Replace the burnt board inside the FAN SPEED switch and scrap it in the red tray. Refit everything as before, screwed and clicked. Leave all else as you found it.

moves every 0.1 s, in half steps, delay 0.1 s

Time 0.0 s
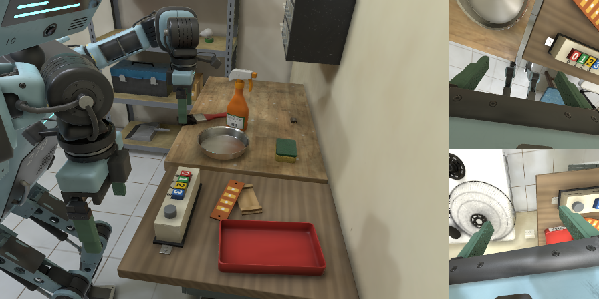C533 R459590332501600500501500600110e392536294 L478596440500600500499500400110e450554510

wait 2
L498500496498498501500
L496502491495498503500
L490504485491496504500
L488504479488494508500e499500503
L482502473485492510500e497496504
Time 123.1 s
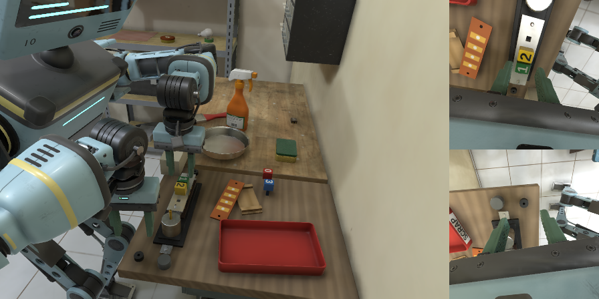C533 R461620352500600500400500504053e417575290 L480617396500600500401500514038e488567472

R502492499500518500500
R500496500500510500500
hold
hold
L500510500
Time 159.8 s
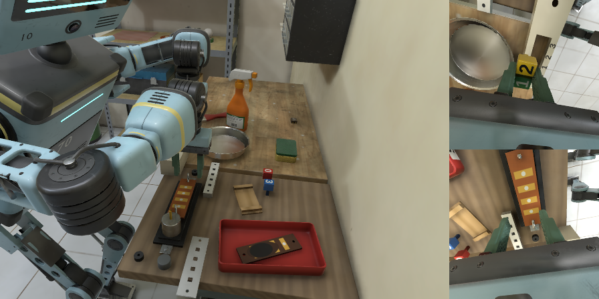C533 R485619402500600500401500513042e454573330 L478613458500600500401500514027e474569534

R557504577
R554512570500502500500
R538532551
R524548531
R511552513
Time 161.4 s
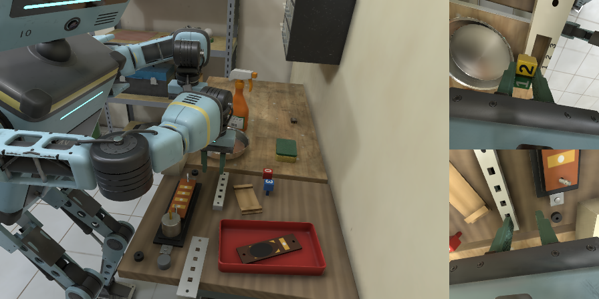C533 R500631418500600500401500514038e461579351 L478613458500600500401500514027e474568534

R518500469
R514500478
R506500490
hold
R500500500
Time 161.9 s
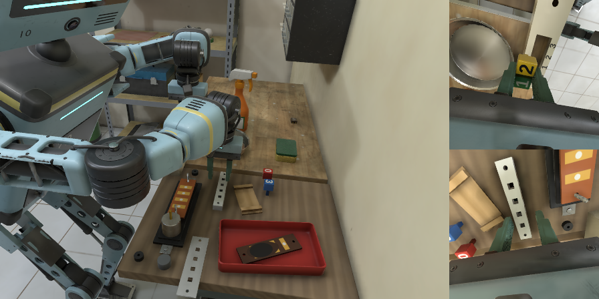C533 R504631412500600500401500514038e460579349 L478613458500600500401500513027e474568534

hold
R501502497
R503506492
R506512484
R507522479
R507530479500498500500
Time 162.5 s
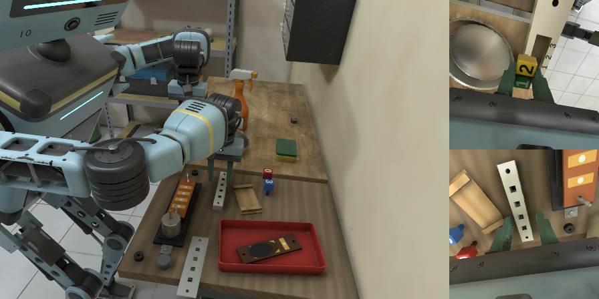C533 R504632410500600500401500514038e460580348 L478613458500600500401500514027e474568534

R505530487
R502526495
R500516500
R500508500
hold
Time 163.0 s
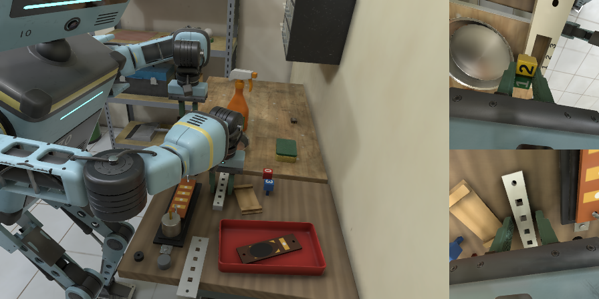C533 R506639407500600500401500513038e459584346 L478613458500600500401500514027e474568534

hold
R500500500500500500482
hold
hold
hold
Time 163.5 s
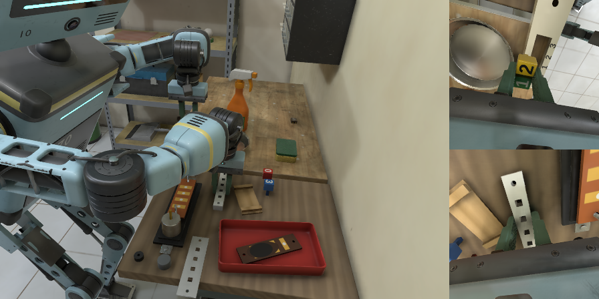C533 R506640407500600500401500513025e459584346 L478613458500600500401500514027e474568534

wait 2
R498484501
R500464500
R500440500e503462501
R499424498e499454498
R491422495e497458493
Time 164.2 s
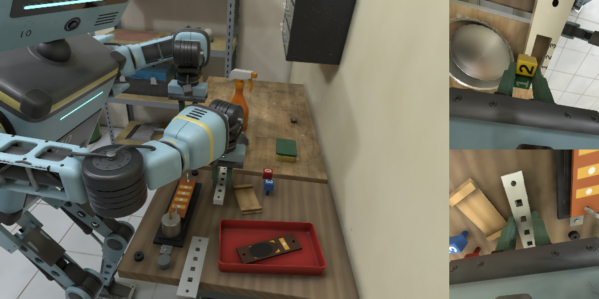C533 R506632407500600500401500513025e460580346 L478613458500600500401500514027e474568534

R480436490e493466481
R456462477
R435480467
R423490460
R418500460
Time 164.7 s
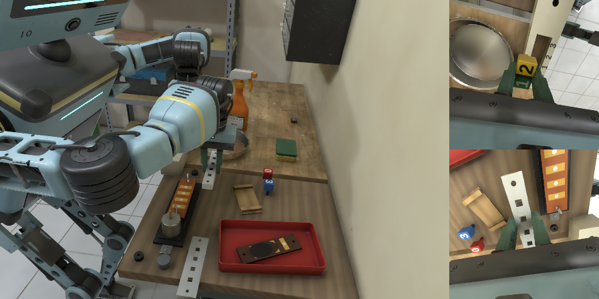C533 R494618401501600500401501513025e455572333 L478613458500600500401500514027e474568534

R428510466
R445518473
R468528484e486512471
R486532494e494514487
R495520498e497510493
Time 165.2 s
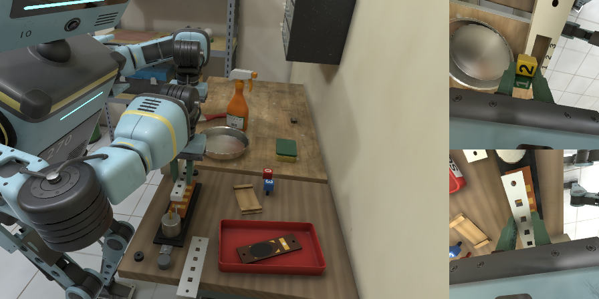C533 R480621394500600500401500513025e451575323 L478613458500600500401500514027e474568534

Re498502496
hold
hold
hold
R501504502
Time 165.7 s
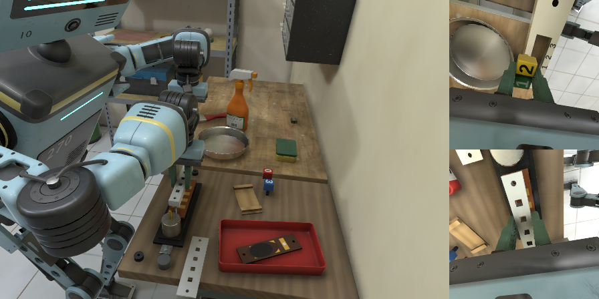C533 R479624394500600500401500513025e451576323 L478613458500600500401500514027e474568534

R501510502
R500512500
R502510499
R500510500
R500510500
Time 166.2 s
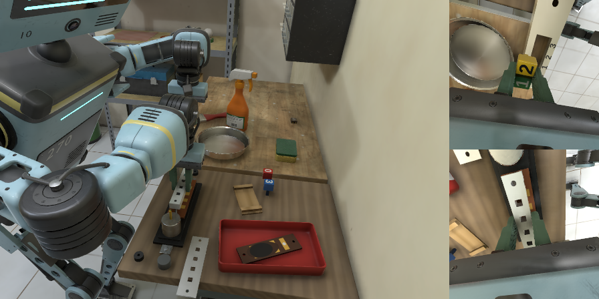C533 R480627394500600500401500513025e451578323 L478613458500600500401500514027e474568534

R500510500
R500510500
R500512500
R500512500
R500510500
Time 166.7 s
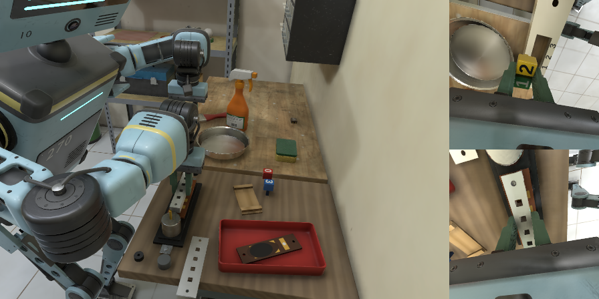C533 R480630394500600500401500513025e451579323 L478613458500600500401500514027e474568534

R500510500
R500510500
R500510500
R500510500
R498510501
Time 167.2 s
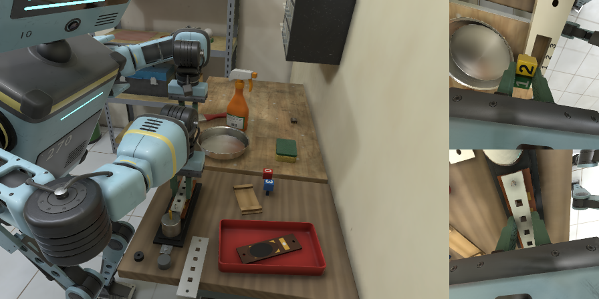C533 R480632394500600500401500513025e451581323 L478613458500600500401500514027e474568534

hold
R500500500
hold
hold
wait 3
R500500500500500500513
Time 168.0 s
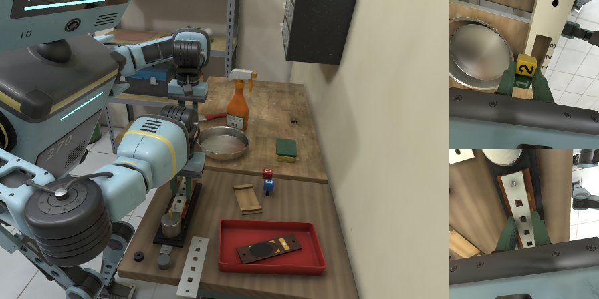C533 R480633394500600500401500513025e451581323 L478613458500600500401500514027e474568534

hold
hold
hold
R500498500
R500484500
R500464500
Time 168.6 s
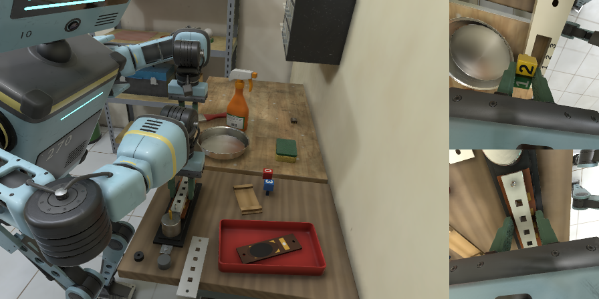C533 R480631394500600500401500513038e451580323 L478613458500600500401500514027e474568534

R499438498
R502422495
R507430477
R511452455500500500515
R518476427
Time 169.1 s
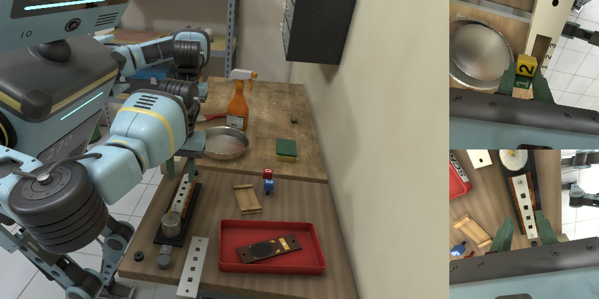C533 R481614389500600500401500513048e449573320 L478613458500600500401500514027e474568534

R523494406e459496442
R525502397
R525500397
R526502398500502500500
R524506404
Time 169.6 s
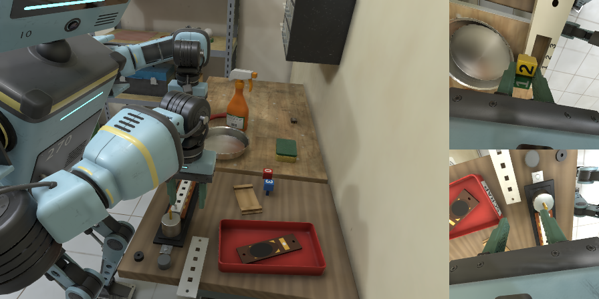C533 R487613364500600500401500513053e440573307 L478613458500600500401500514027e474568534

R518520422
R512540447
R507566472e488524488
R504584489e492530493
R500574500
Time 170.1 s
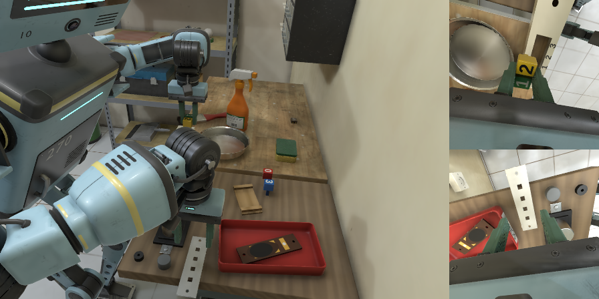C533 R491627349500600500401500513053e432580300 L478613458500600500401500514027e474568534

R499552503
R500526500
hold
R500500500
hold
hold
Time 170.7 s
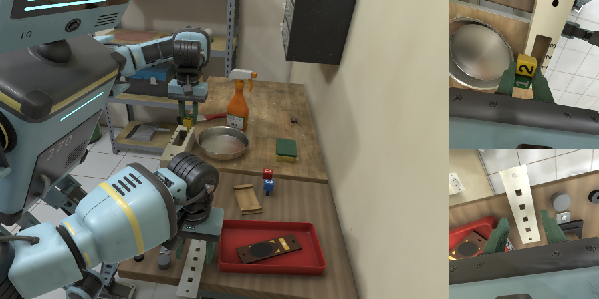C533 R491635349500600500401500514053e432583300 L478613458500600500401500514027e474568534

R500508500
R500518500
R500524500
R500522500
R500514500
R500506500
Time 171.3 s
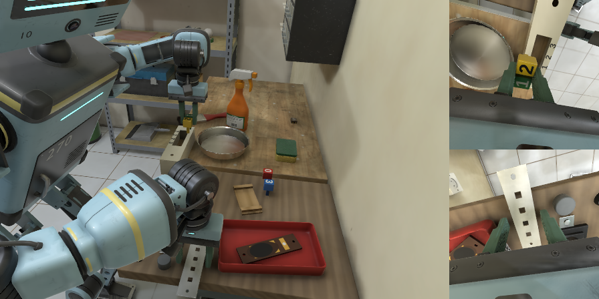C533 R491639349500600500401500514053e432586300 L478613458500600500401500514027e474568534

hold
hold
hold
R500502500
R500508500
R500510500
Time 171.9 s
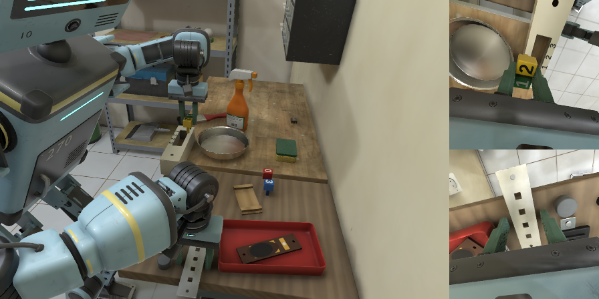C533 R491640349500600500401500514053e432586300 L478613458500600500401500514027e474568534

R500510500
R500500500
hold
hold
hold
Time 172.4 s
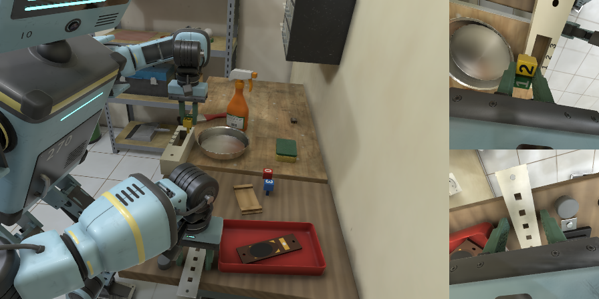C533 R491641349500600500401500514053e432586300 L478613458500600500401500514027e474568534

hold
hold
R500500500500500500482
hold
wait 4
R500482500
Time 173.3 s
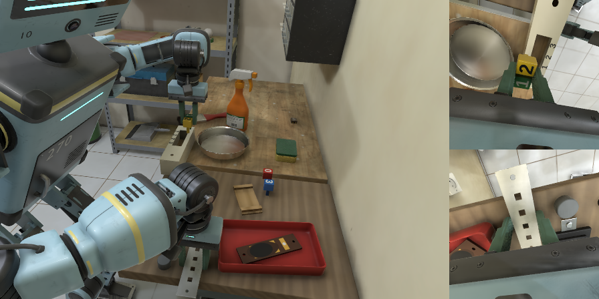C533 R491641349500600500401500514039e432586300 L478613458500600500401500514027e474568534

R502460499
R502432499
R501412502
R499408507
R496418515e512460510
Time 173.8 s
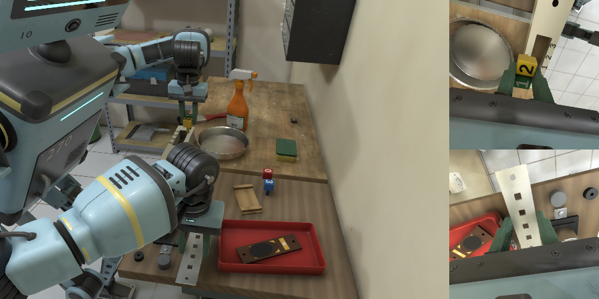C533 R492624349501600500401501514039e433579300 L478613458500600500401500514027e474568534

R492442537e517466516
R485468565e526478525
R480488587
R476498598
R476500603
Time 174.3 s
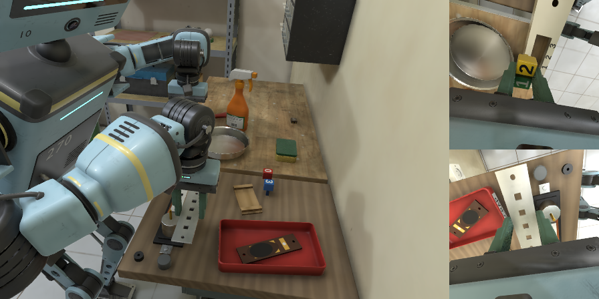C533 R487614365500600500401500514039e440574308 L478613458500600500401500514027e474568534

R476500603
R477502600e540490554
R478508593
R484526568
R490546543
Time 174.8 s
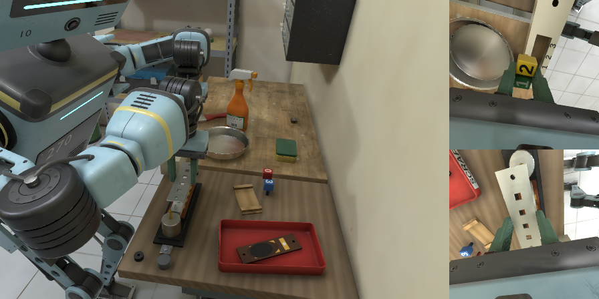C533 R481614390500600500401500514039e449572321 L478613458500600500401500514027e474568534

R494548519
R498542505
R500524500
hold
hold
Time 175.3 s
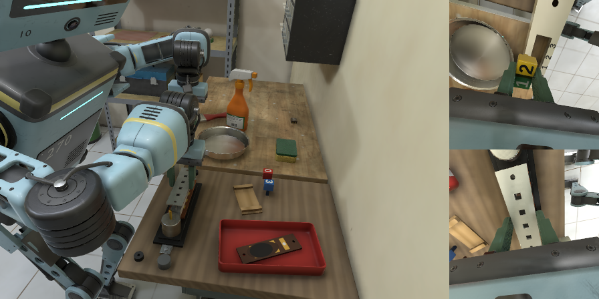C533 R480625396500600500401500514039e452578324 L478613458500600500401500514027e474568534

R500500500
R500504500
R500508500
R500510500
R500510500
R499510498
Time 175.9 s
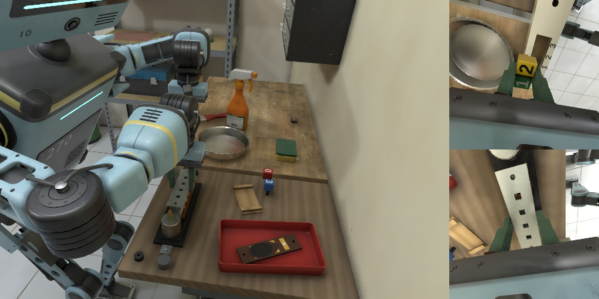C533 R480626396500600500401500514039e452579324 L478613458500600500401500514027e474568534

R499510498
R500510500
R500510500
R500510500
R500508500
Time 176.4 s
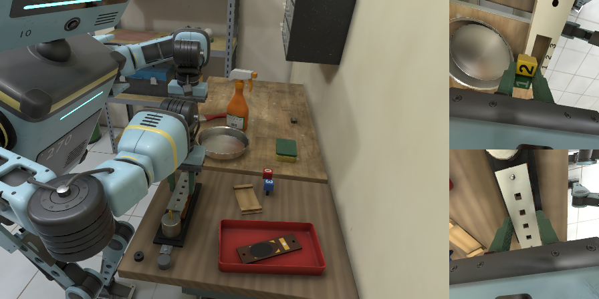C533 R480630395500600500401500514039e451581324 L478613458500600500401500514027e474568534

R500508500
R500500500
hold
hold
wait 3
R500500500500500500513
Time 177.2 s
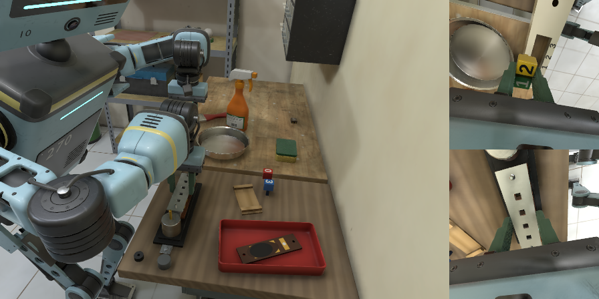C533 R480630395500600500401500514039e451581324 L478613458500600500401500514027e474568534

hold
hold
hold
hold
R500490500
R502474499
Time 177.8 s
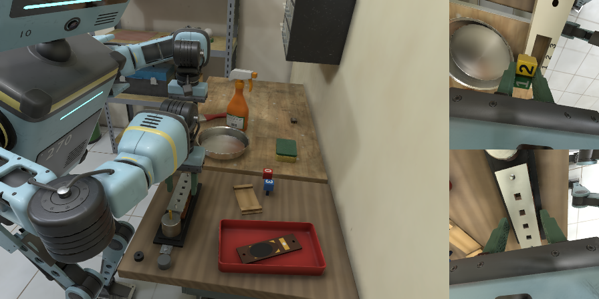C533 R480629395500600500401500514052e451581324 L478613458500600500401500514027e474568534

R501452497 L501500488
R497434495 L500500469
R490436478 L500500440
R481456456501500502478 L500500413
R472478433 L500500395e543488397
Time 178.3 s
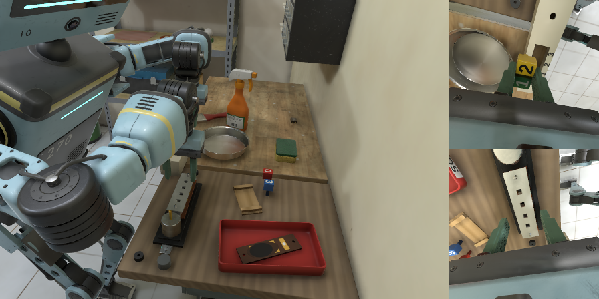C533 R478615392500600500401500514052e449574320 L479613448500600500401500514027e481567522

R463494415e446498426 L501500388e538484390
R457500407e435500421 L501500388e531488389
R455500408e428504424 L500498389e518492391
R458502409e423508428 L500500391e511496390
R458500409e420506436 L502500390e506496393
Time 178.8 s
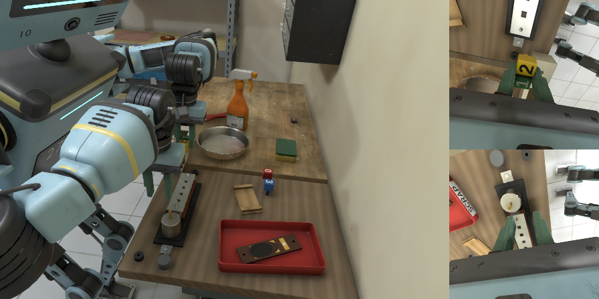C533 R469614371500600500401500513030e435574303 L479613421500600500401499514027e488564497

R464512422e425510447 L500508400e498500403
R475530443 L500518418e495508420
R484552468 L501530446e497514448
R493574486 L503538474
R499572498 L503532492
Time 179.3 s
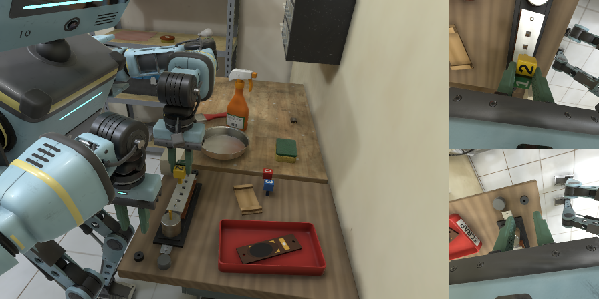C533 R461622352500600500401500513030e417581290 L480618396500600500401500514027e488567472

R500554500
R500532500
hold
hold
L500500500
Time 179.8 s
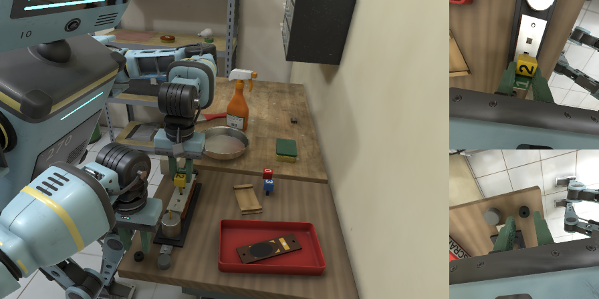C533 R461633352500600500401500513030e416585289 L480621396500600500401500514027e488568472

L500502500
L500508500
L500510500
R500500500500498500500 L500510500
L500510500
L500510500
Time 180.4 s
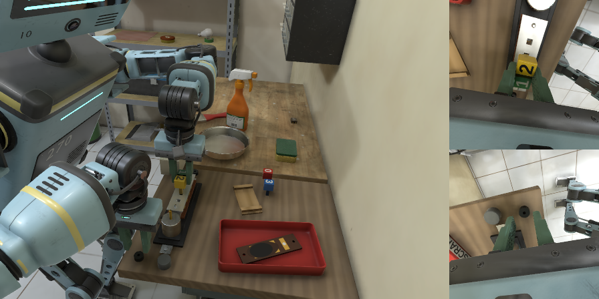C533 R461633352500600500401500513030e416584289 L480623396500600500401500514027e488569472

L500510500
L500510500
L500510500
L500510500
L500510500
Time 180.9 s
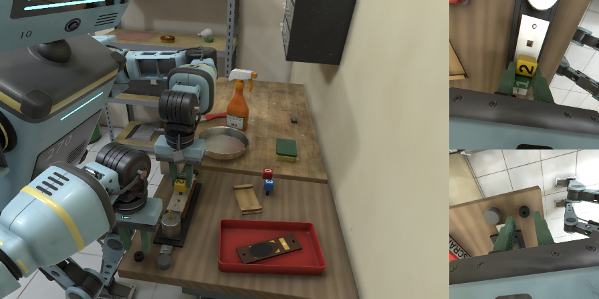C533 R461633352500600500401500513030e416584289 L480626396500600500401500514027e488571472

L500510500
L500510500
L500510500
L500508500
L500500500
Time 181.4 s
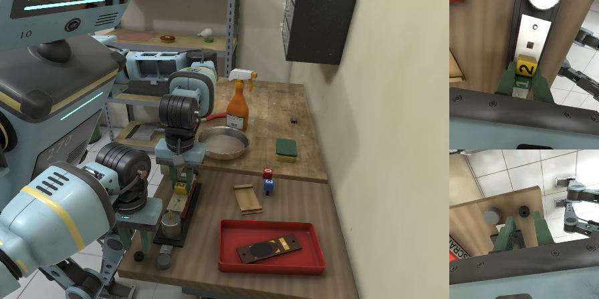C533 R461633352500600500401500513030e416584289 L480628396500600500401500514027e488572472

hold
hold
hold
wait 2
L500500500500500500512
hold
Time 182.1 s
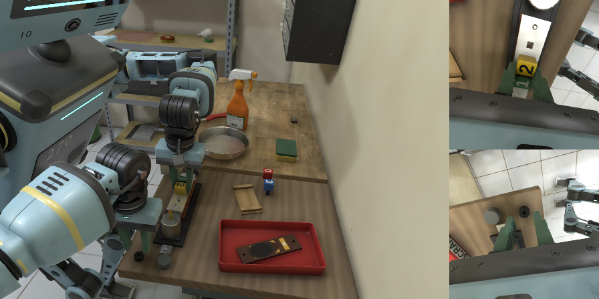C533 R461633352500600500401500513030e416584289 L480628396500600500401500514027e488572472

hold
hold
hold
R500508500 L500488500
R500520500 L500472500
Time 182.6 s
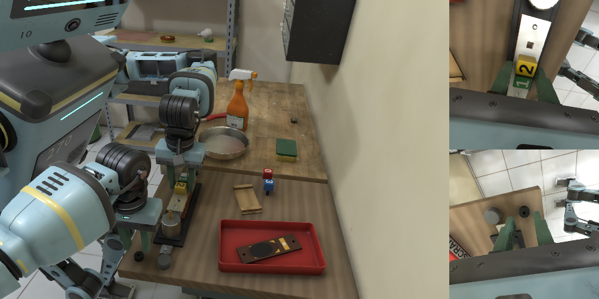C533 R461633352500600500401500513030e416585289 L480627396500600500401500514039e488571472

R500526500 L507456501
R500526500 L515446504
R500520500 L537454507
R500512500500500500485 L562474512
L581490516e502494513
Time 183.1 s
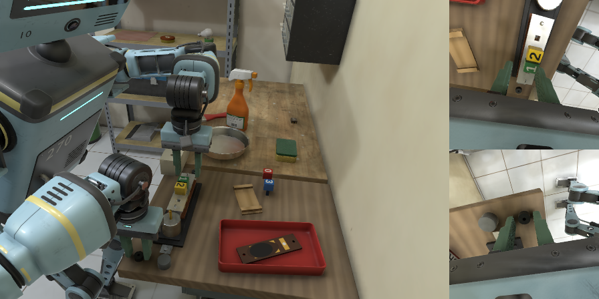C533 R461639352500600500401500513030e416588290 L488616397500600500401500514039e488567474

L593496517
L597498517
L598502519
L598502519
L597500517
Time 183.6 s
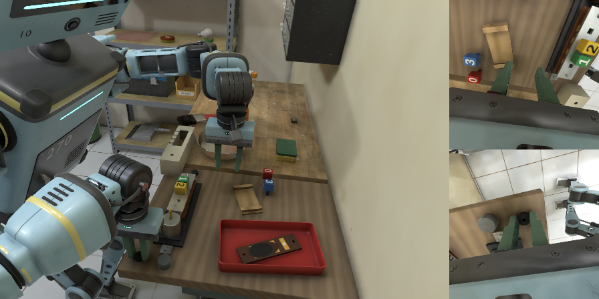C533 R461639352500600500401500513020e416587290 L512616402499600500401499514039e488567475

L595500518e496500473
L593502517e491496464
L579512513
L557530508
L534542506
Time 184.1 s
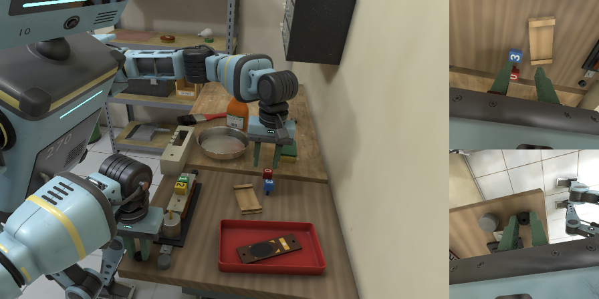C533 R461639352500600500401500513020e416587290 L537619408499600500401499513039e486570465

L516538501
L504524500
L499510498
hold
hold
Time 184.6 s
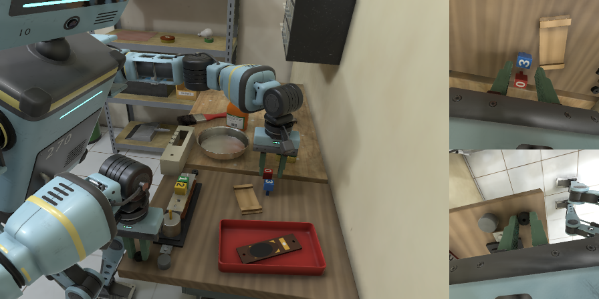C533 R461639352500600500401500513020e416587290 L539624408500600500401500514039e486573464

R500484500 L500500500
R500464500
R500436500
R501416502
R502410504
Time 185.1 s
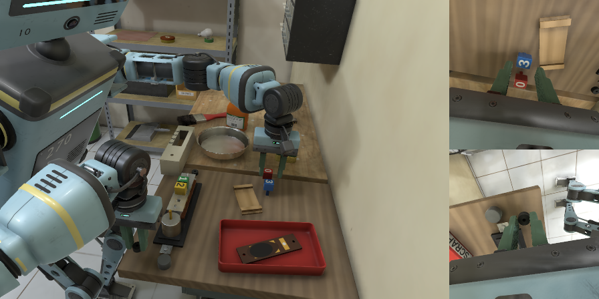C533 R461629352500600500401500513020e416584290 L539624408500600500401500514039e486573464

R507416510
R518438527
R529464546
R543486566e570482548
R552496579
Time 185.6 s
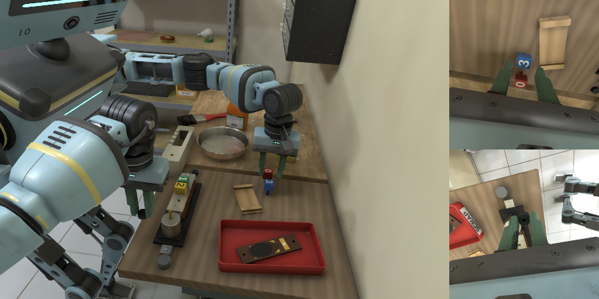C533 R466612360499600500401499513020e425576294 L539624408500600500401500514039e486573464

R551502582
R547510575
R532532553
R520548532
R509548514
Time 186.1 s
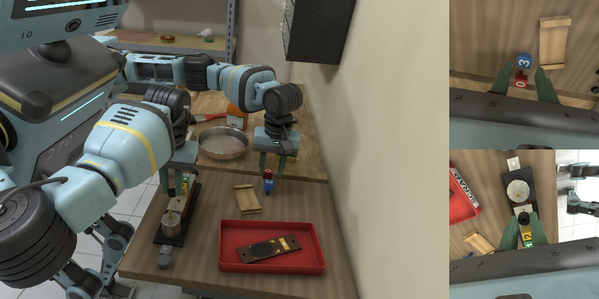C533 R477618379499600500401499513020e443577311 L539624408500600500401500514039e486573464

R502540504
R500524500
hold
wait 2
R500502500
R500506500
